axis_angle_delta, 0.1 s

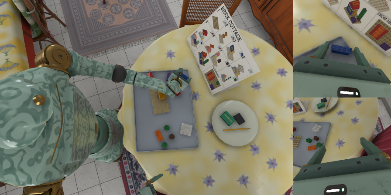R 464 -297 166, 72 26 -64, 34 -94 0, 110. L 644 299 46, 52 58 -62, 75 -66 1, 77. Base. Camera 384 -83 1039, 2 25 -97, 100 -6 1

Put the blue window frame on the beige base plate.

right position: 0.0 0.0 0.0
left position: -0.2 -0.1 0.1; rotation: 0.46 -0.81 0.36 0.1; gripper: 3.7
base: 0.0 0.0 0.0
